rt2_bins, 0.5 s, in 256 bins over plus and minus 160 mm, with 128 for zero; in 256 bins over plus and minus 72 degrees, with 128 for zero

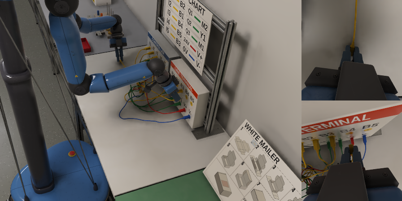R 530 -291 158, 50 0 -86, 0 -100 0, 11. L 448 274 23, -7 -56 -83, -99 12 0, 11. Base. Camera -97 -1372 1182, 32 69 -65, 92 -38 5

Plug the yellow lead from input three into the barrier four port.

0 137 128 129 128 127 128 255 128 128 128 128 128 128 255 128 128 128
